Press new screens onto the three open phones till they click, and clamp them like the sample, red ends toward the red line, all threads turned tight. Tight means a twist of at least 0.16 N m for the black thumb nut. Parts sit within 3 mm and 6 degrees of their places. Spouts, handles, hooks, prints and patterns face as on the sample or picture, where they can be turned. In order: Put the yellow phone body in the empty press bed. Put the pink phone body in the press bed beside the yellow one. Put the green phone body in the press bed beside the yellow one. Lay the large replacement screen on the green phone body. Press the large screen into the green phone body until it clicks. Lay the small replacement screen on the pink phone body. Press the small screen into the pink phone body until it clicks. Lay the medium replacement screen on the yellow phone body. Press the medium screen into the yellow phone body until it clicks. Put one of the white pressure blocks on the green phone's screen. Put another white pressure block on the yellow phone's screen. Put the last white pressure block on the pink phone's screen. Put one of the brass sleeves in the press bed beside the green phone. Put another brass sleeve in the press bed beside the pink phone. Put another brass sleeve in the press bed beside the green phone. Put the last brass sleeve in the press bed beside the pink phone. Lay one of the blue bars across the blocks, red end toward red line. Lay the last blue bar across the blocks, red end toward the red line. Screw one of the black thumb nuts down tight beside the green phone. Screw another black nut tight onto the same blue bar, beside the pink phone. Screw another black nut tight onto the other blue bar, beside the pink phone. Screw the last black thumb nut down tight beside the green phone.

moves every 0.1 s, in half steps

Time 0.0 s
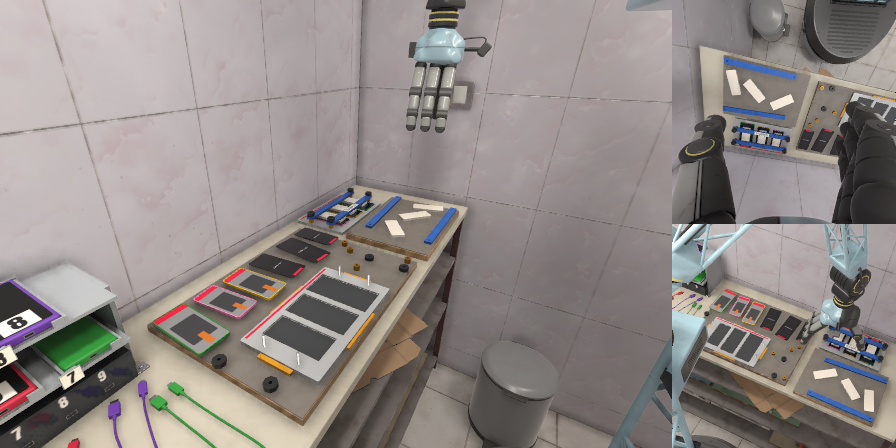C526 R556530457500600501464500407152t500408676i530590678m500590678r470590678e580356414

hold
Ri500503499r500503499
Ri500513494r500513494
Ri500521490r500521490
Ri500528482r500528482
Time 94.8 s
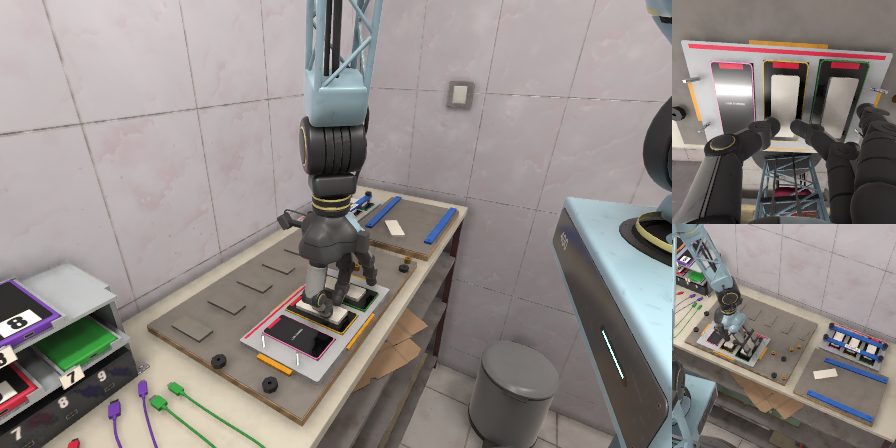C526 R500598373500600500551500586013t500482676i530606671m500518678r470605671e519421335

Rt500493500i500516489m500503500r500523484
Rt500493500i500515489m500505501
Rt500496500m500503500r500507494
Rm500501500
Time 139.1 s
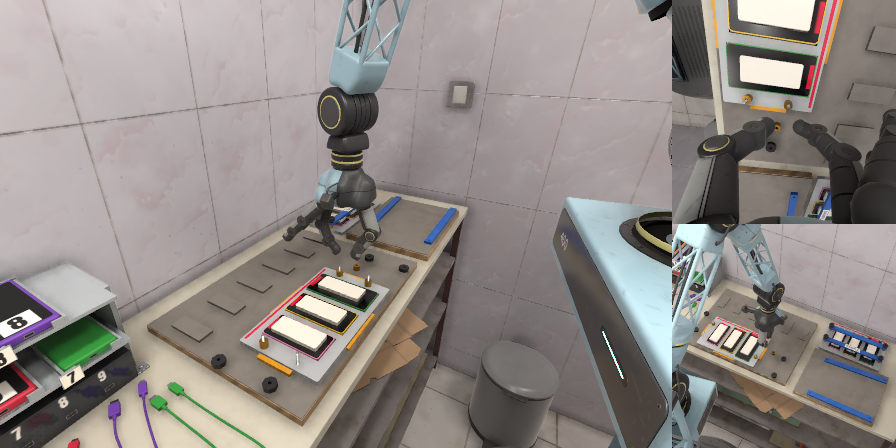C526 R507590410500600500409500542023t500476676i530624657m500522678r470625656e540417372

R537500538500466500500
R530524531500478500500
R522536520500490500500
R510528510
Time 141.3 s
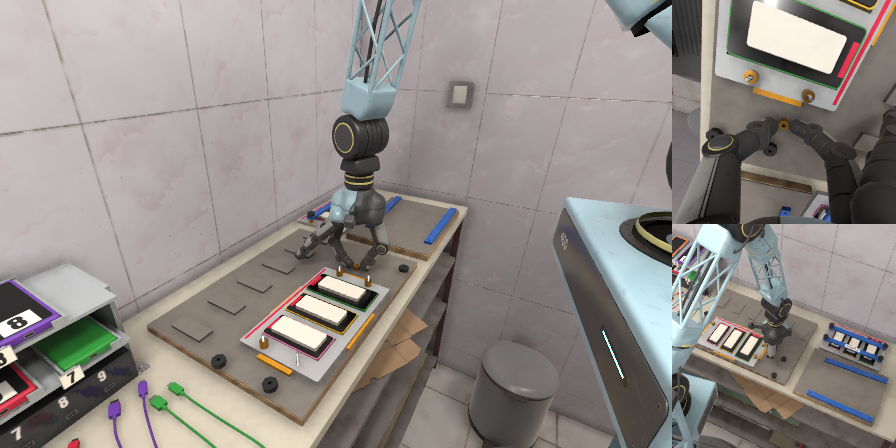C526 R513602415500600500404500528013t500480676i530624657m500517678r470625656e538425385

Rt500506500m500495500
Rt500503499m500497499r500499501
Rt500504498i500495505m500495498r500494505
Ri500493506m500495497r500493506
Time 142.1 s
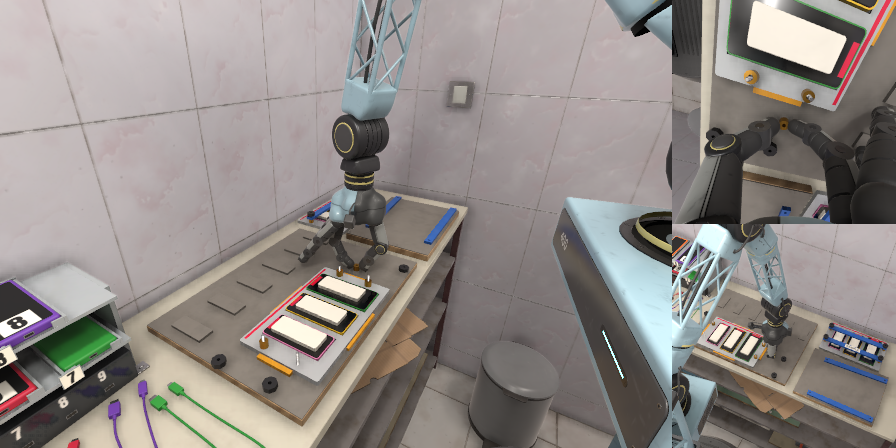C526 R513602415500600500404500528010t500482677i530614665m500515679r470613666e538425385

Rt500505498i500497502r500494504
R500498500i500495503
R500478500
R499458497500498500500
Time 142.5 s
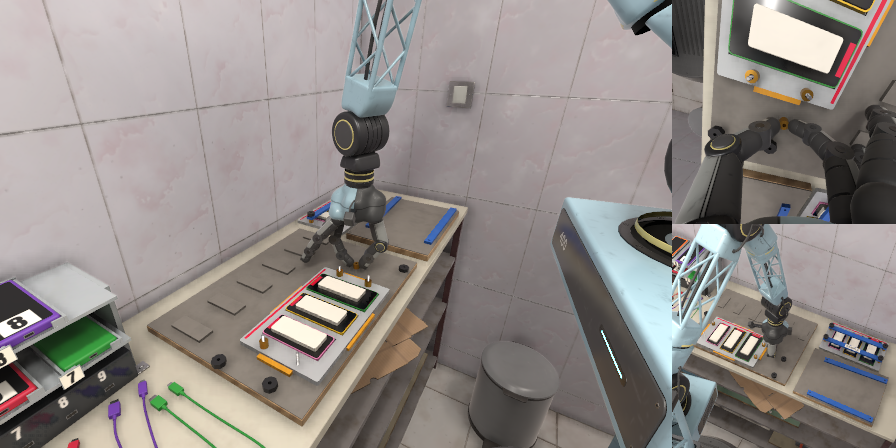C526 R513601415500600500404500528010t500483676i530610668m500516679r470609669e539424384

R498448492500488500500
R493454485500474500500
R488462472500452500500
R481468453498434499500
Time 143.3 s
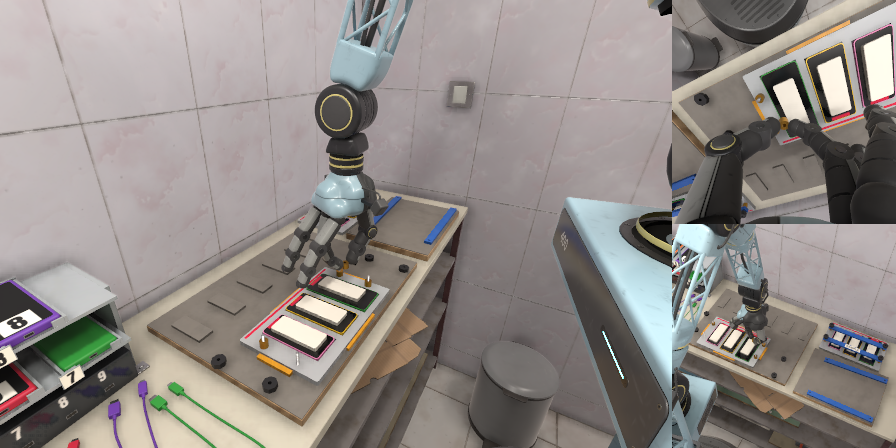C526 R505588393500600500421500438010t500483676i530609669m500516679r470609669e547414373

R465500407498394499500
R466500406500392500500
R466500406499392502500
R465500407497394501500
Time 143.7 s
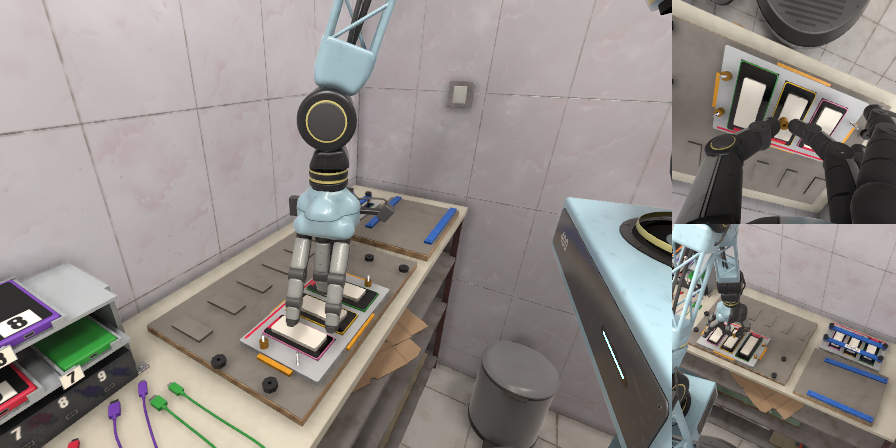C526 R498588374500600501487501401010t500483676i530609669m500516679r470609669e544413369

R465500410497396501500
R467500411497400501500
R472500422497412501500
R475502434499426502500e479508492
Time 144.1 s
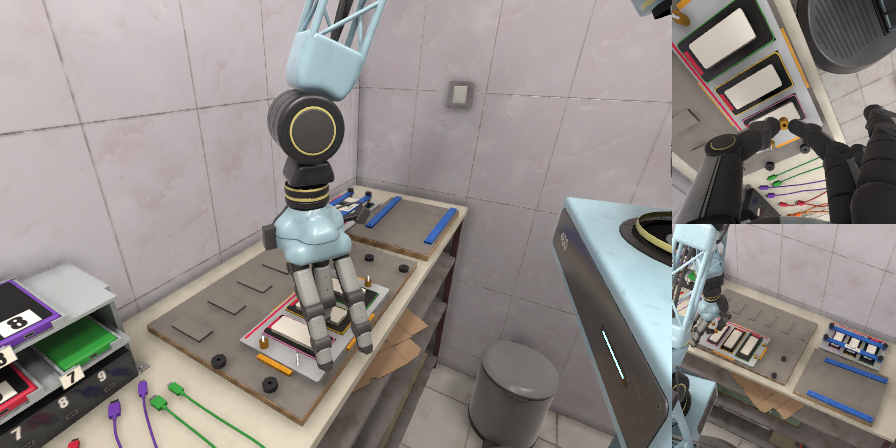C526 R491588357500600500553500415010t500483676i530609669m500516679r470609669e540415369

R480502447500446500500e481506489
R485506455500464500500t500504499m500492497r500499501e480508491
R485514463497482501500e474512489
R486522464e465516483
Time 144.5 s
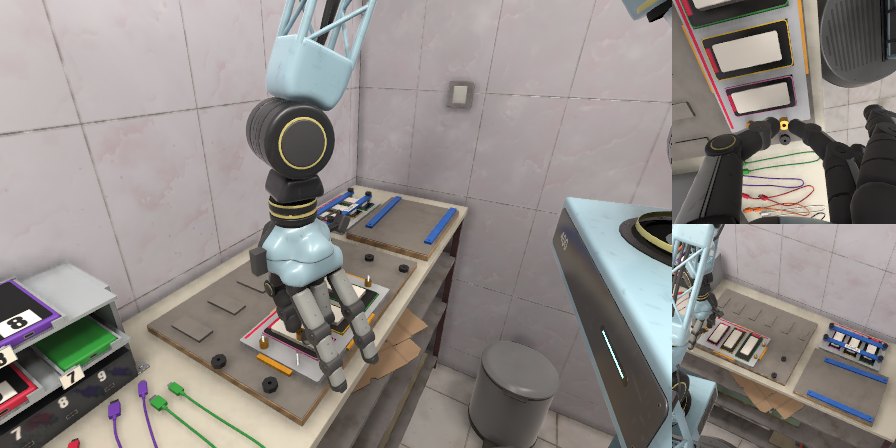C526 R488590349500600500571500429010t500483676i530609669m500516679r470608669e536417366

R491518474e473512486
Re489504495
hold
hold
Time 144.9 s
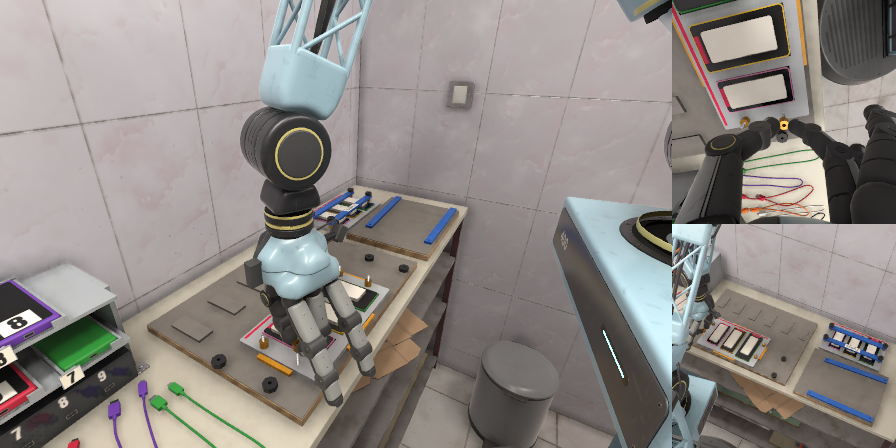C526 R487592345500600499571500429010t500483677i530609669m500515679r470608670e532418364

hold
R498502499
R498506499
R497510498
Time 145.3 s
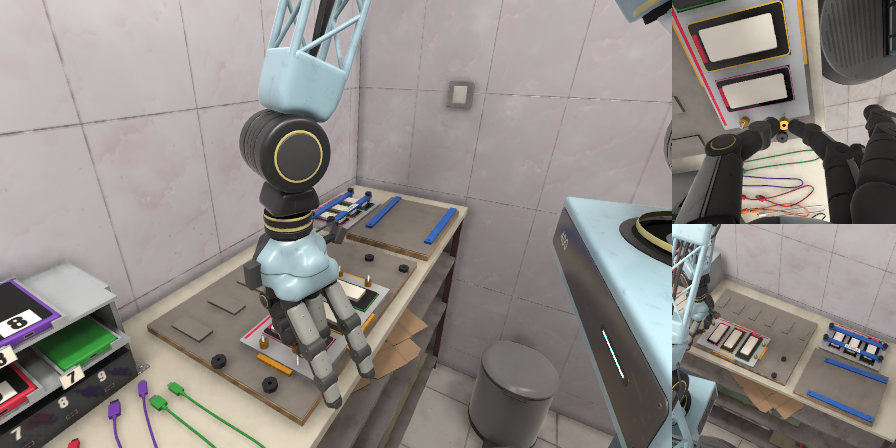C526 R487593345500600499570500429010t500483677i530609669m500515679r470608670e531419364

R498510499502500501500
R500510500
R500510500
R502510501
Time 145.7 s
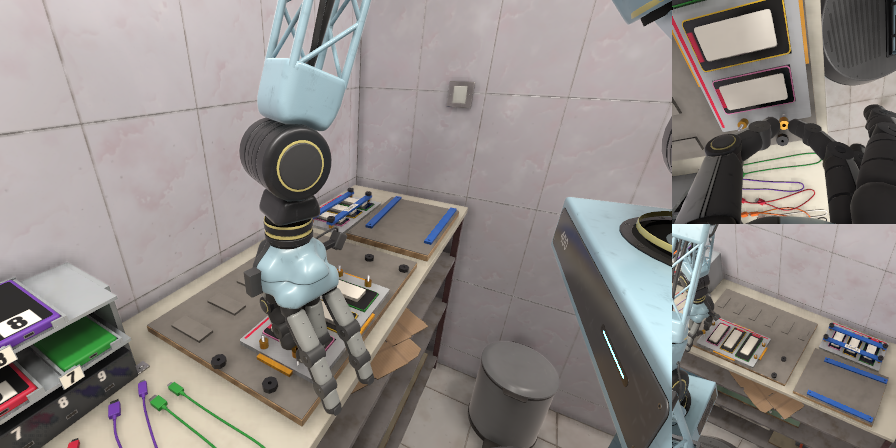C526 R487595345500600500570500429010t500483677i530609669m500515679r470608670e529420363

R500510500
R500510500
R500512500
R500512500
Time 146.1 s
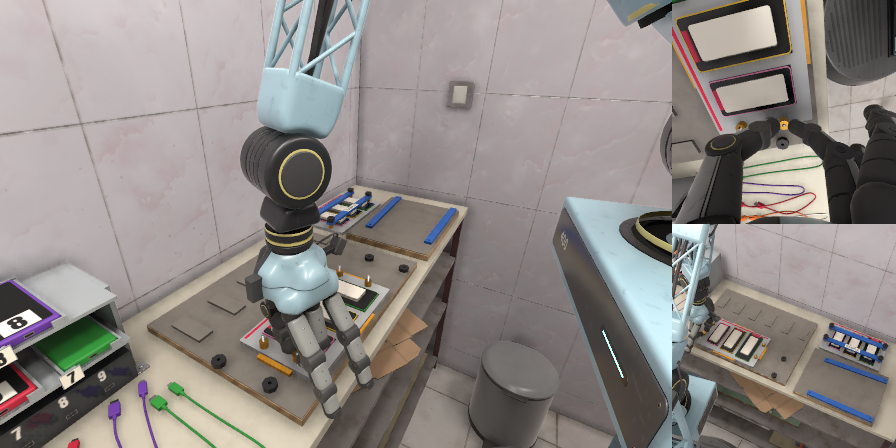C526 R487597345499600500570500429010t500483677i530609669m500515679r470608670e527421362

R500510500
R500510500
R500510500t500503499m500494498
Rt500501499m500498499
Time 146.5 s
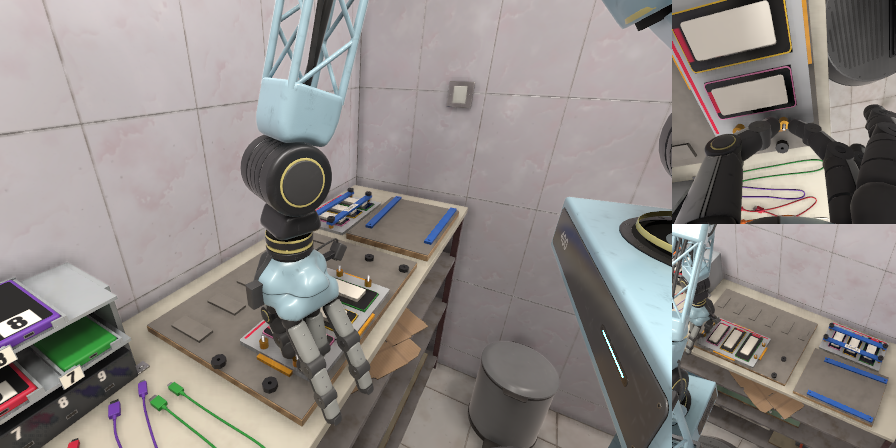C526 R487600345500600500570500429010t500482677i530609669m500516679r470608670e525422361

Rt500499500m500501500
hold
R500500500t500499500m500501500
Rt500499500m500501500
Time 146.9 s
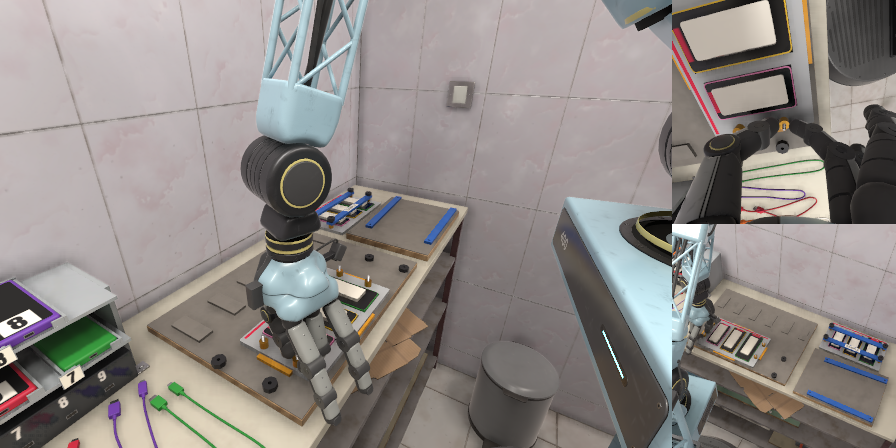C526 R487600345499600500570500429013t500481677i530609669m500517679r470608670e524423361

Rt500496500m500503500
Rt500494500i500505497m500506500r500505496
Rt500495499i500510493m500505499r500511492
Ri500512491m500503499r500513490
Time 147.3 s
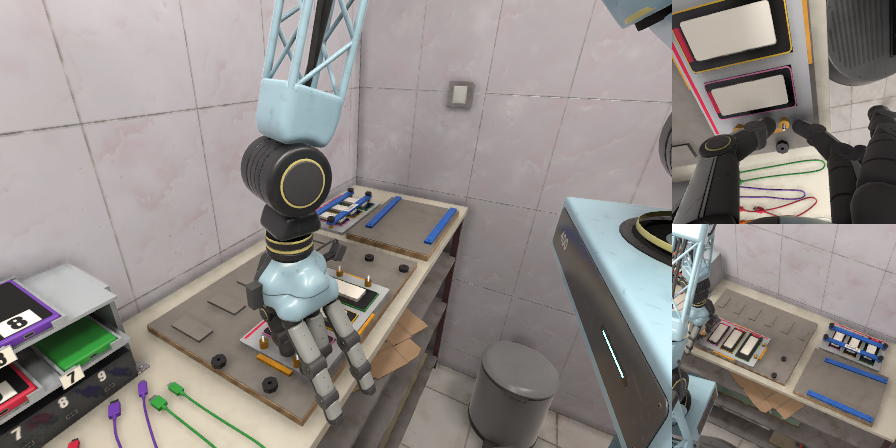C526 R487600345499600500570500429022t500476676i530615665m500522678r470614665e524423361

Ri500511492r500511491
Ri500507494r500507494
Ri500504496r500505496
Ri500502498
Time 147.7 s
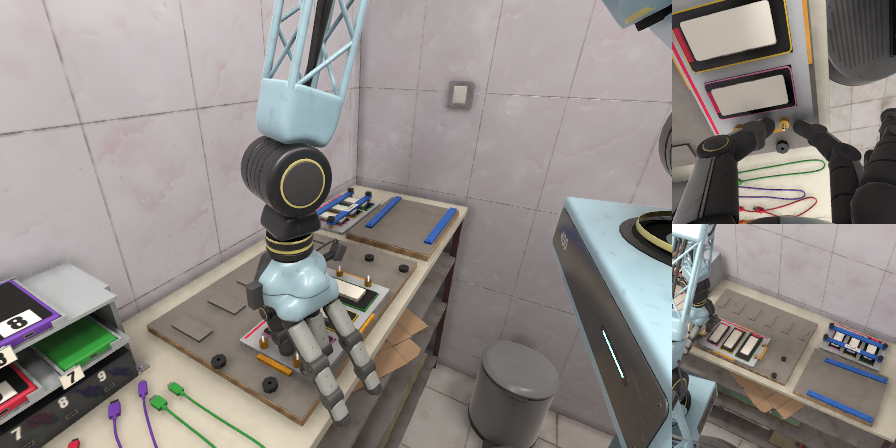C526 R487600345499600500570500429024t500476676i530623658m500522678r470624657e524423361

hold
hold
R502474504t500503500m500497500
R506450509501502498500t500505500m500495500
R517446524501514498500
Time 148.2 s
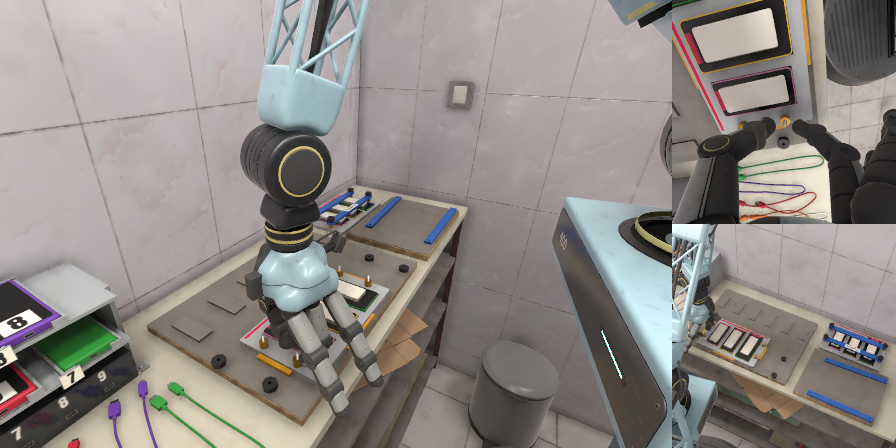C526 R487595346500600501570501429020t500477676i530624657m500520678r470625657e529419363

R530462538498528499500t500505500m500495500
R544478562498546499500t500501500m500498500
R561488584500560500500t500503499i500496504m500495498r500495504
R571496598500570500500t500502500i500501500m500498500r500499500
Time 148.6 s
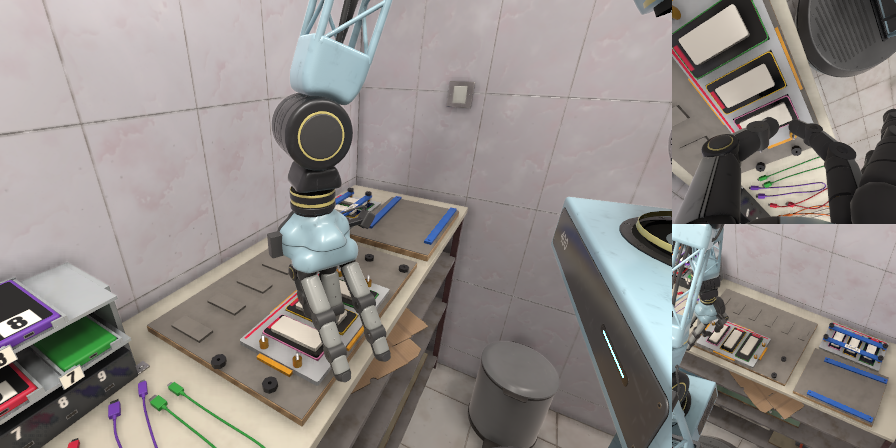C526 R496589358500600500546500411012t500481676i530624657m500516678r470624657e540414366

R575500603500574500500t500502499i500499501m500497499r500499501
R577500607501576498500t500500501i500501499m500501501r500503498
R575500606501576498500t500501500m500499500
R575500606501574498500t500502500i500499500m500496499r500496504
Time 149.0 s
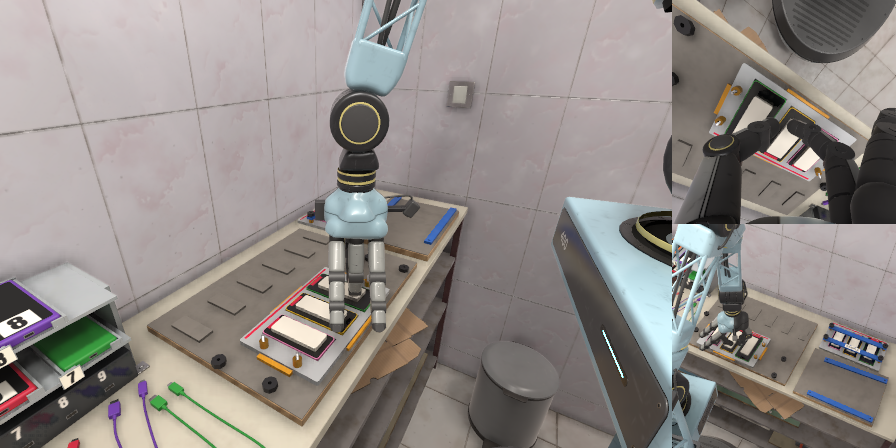C526 R511589379500600500494500400009t500482676i530622660m500515678r470625657e551412373

R577500607501574498500t500501500i500503497m500499500r500499500
R575500606501574498500i500504496m500501500r500500499
R573498605501576498500i500505496m500502501
R575500606501576498500i500505496m500502501
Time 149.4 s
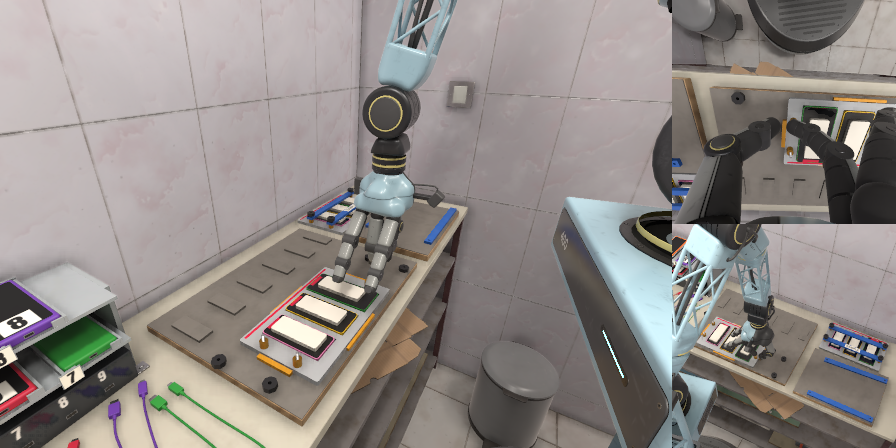C526 R527589401500600499443499418007t500483676i530621660m500514677r470623658e561412381

R576500604503574499500i500505496
R576500604503574499500i500502498r500500501
R575500606501574498500r500500501
R575500606501576498500r500500501
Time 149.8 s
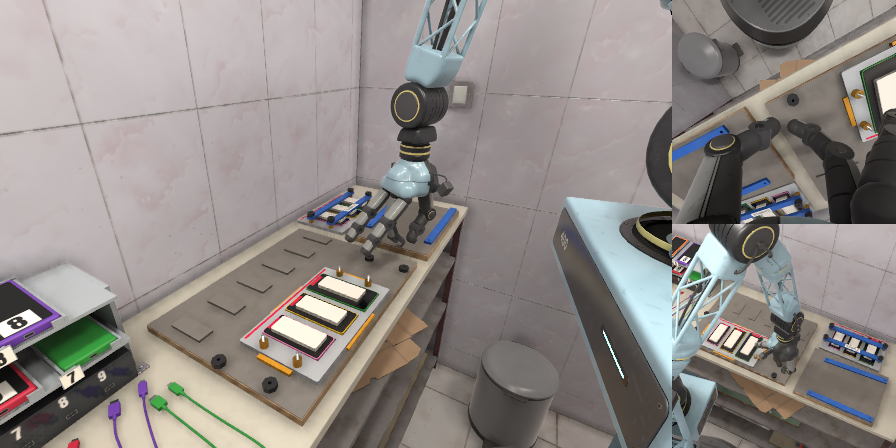C526 R542589423500600499409500459008t500483676i530624657m500515678r470625656e570413389

R575500606501576498500
R573500605501574498500
R573500605501574498500
R571500601503572499500r500501499
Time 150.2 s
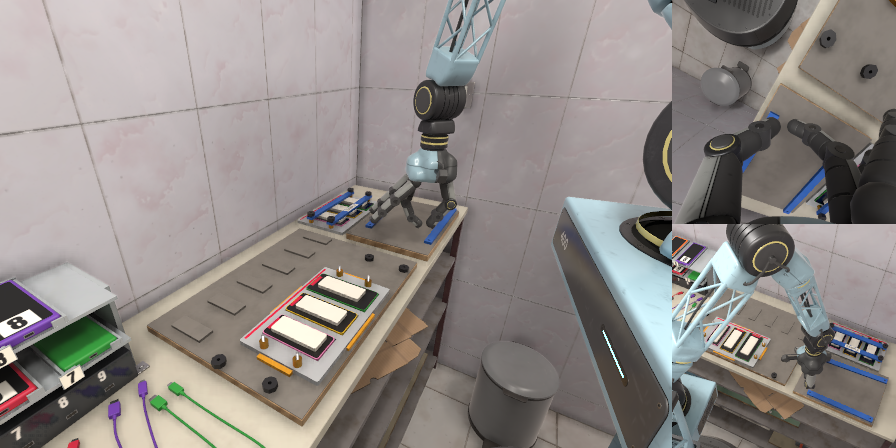C526 R556589442500600499400500505008t500483676i530625657m500515678r470623658e576417397

R567500593503566499500
R554502574501552498500
R539508556500538500500r500502498
R526516540501520498500
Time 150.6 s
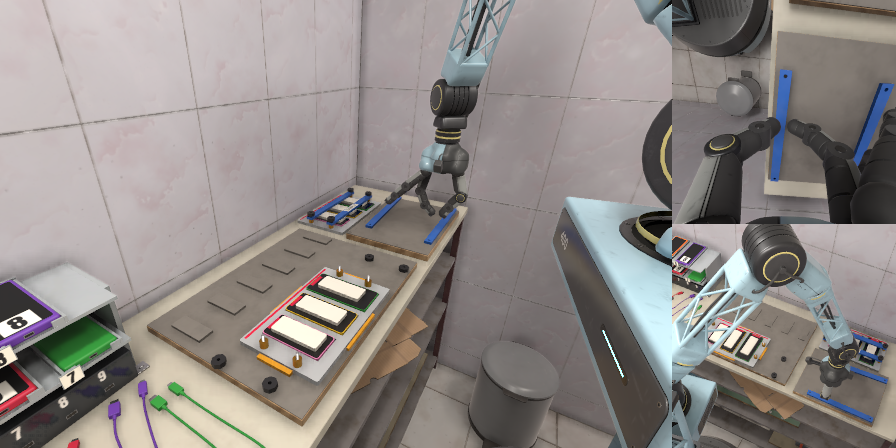C526 R569590460500600499412500547008t500483676i530625657m500515678r470623659e579421403

R523522530
R513518516
R505506506502498501500r500503497
hold
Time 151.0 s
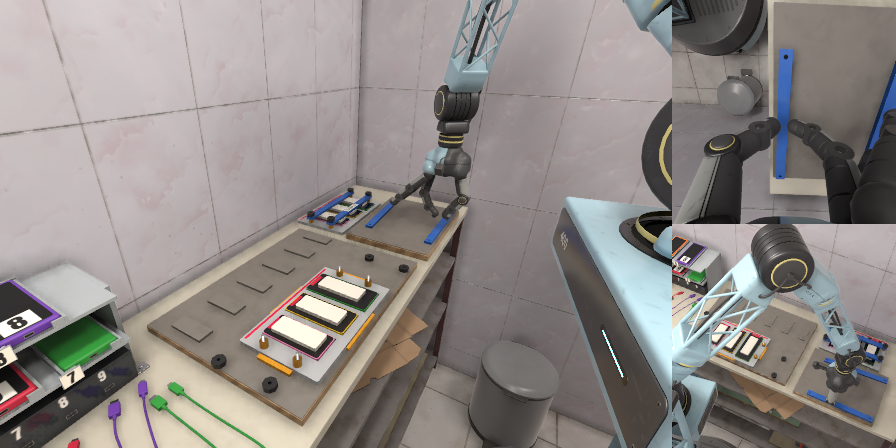C526 R573593465500600499415501552008t500483676i530625657m500515678r470623659e580425407

R498500499
hold
hold
R510510517
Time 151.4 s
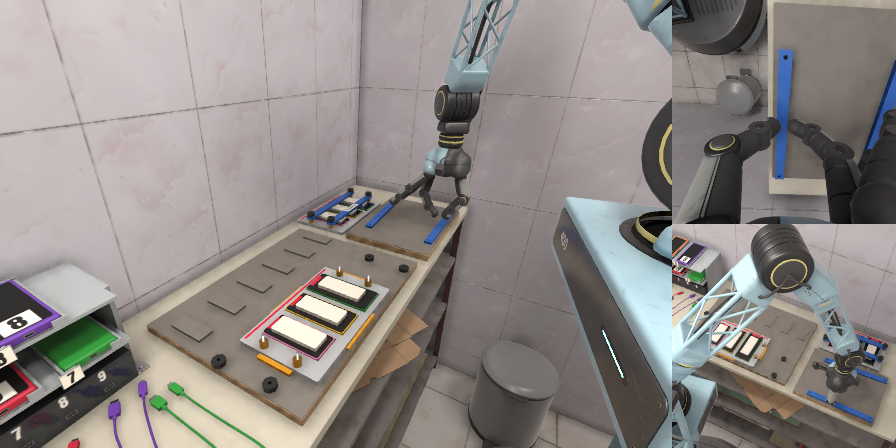C526 R573593465500600500414500552008t500483676i530625657m500515678r470622659e580425407

R519524535
R521536539
R515536527
R506522512
